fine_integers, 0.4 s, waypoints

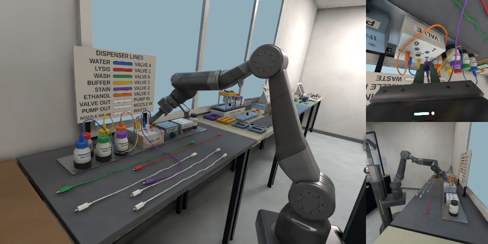R 692 -254 141, 67 9 -74, -16 99 -2, 14. Base. Camera 370 615 410, 19 -94 -28, -97 -22 9
69226,-25426,14073,-2067,23920,474,1350,0,0,0

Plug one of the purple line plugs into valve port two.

74000,-24796,11665,-1659,23522,653,0,-4,-14,0
